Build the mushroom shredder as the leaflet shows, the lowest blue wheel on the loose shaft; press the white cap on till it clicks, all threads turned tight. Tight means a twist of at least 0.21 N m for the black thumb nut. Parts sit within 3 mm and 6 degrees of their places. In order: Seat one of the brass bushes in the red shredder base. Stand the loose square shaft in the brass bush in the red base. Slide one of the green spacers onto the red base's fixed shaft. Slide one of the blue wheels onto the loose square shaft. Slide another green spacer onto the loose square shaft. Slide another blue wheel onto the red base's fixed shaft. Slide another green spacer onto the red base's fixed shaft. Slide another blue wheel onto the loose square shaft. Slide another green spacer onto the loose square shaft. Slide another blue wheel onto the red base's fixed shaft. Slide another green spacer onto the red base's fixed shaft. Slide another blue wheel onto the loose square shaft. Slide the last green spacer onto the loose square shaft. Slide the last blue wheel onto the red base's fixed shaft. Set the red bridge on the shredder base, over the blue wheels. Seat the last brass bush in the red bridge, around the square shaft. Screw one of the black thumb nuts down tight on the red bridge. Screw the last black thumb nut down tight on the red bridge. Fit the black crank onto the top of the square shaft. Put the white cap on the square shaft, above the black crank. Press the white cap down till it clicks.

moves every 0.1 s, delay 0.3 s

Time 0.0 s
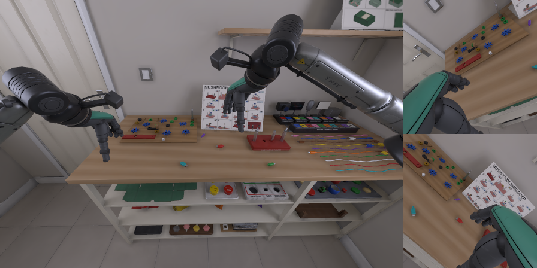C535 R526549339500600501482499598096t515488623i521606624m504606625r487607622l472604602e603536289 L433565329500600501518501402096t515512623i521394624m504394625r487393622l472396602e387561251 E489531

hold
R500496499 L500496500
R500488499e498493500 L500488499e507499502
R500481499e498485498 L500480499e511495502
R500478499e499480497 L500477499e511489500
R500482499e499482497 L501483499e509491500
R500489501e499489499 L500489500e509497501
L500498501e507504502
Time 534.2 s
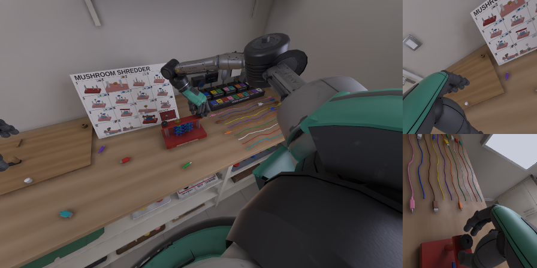C548 R500602374499600499599501487034t515522624i524571626m506572625r490540562l478540557e542528334 L391561293500600501560500420096t515512623i521394624m504394625r487393622l472396602e390563206 E463546

R501500500500448500500l501500501
R501500500500448500500e546503490
R501500500500448500500l501499501
R501501500500448500500
R500500500500448500500e546517480 Le500500500
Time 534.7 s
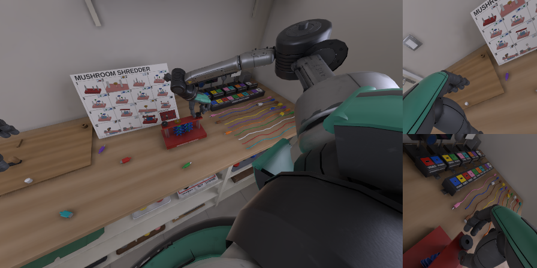C548 R500602373500600499566501575034t515522624i524571626m506572625r490540565l478540559e559522332 L391561293500600501560500420096t515512623i521394624m504394625r487393622l472396602e390563206 E463546

R501500500500448500500
R502500501500452500500
R501499501501470501500
hold
hold
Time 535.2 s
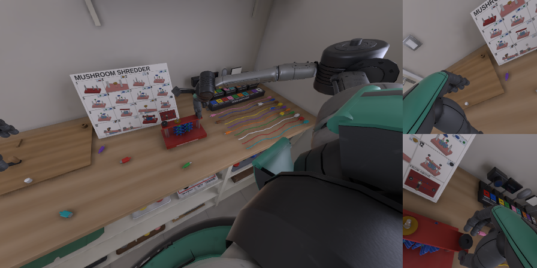C548 R500602373502600499474501596034t515522624i524571626m506572625r490540566l479539560e583528322 L391560293500600501560501420096t515512623i521394624m504394625r487393622l472396602e390563206 E463546

hold
hold
R500500500499503501500t500502500i499496499m500498500
R500501500499509501500t500507500i499494499m500492500
R500501500499526501500t500511500i500494500m500489500
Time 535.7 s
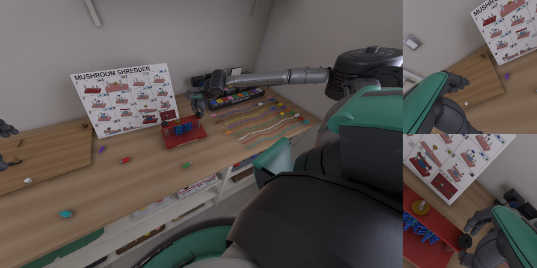C548 R500601373501600501449500586034t515522624i524571626m506572625r490540566l479539560e588530319 L391561293500600501560500420096t515512623i521394624m504394625r487393622l472396602e390563206 E463546

R499500500499544500500m500495500
R498500499500552500500t501499500i500501500m500499500e462490522
R498499500501554500500t503503499i499499499m500500499l500500499
R498499500501554500500t504507498i499496499m500497499r500501498l500500498
R498500500500554499500t502512497i499495499m500496498r500500497l501500497
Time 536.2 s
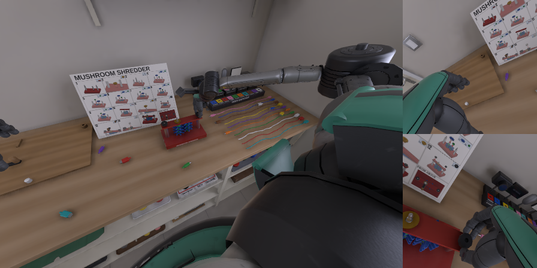C548 R500602373499600499484501599021t513528625i524566626m506563625r490540566l479539560e582529323 L391560293500600501560501420096t515512623i521394624m504394625r487393622l472396602e389563206 E463546

R499499500499554499500m500495498r500500497e453499512
R499499500499554500500t503511497i500496499m500494498r500500497l501500497
R499499500500554500500r500500497
R499500500499554500500r500500497l500500498
R499499500499553500500r500500497l500500498e468504501
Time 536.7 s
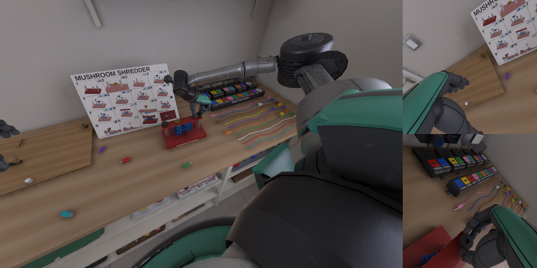C548 R500603373499600500575501566021t513528624i523565625m506563625r490540563l479539557e558527333 L391561293500600501560501420096t515512623i521394624m504394625r487393622l472396602e390563206 E463546

R499499500499553500500e469499500
R499499501499554500500t503511498r500501498l500501498
R499499501500554501500
R500500501500554501500
R501500501499554501500t503510498i499494499r499501499l500501499e499508500
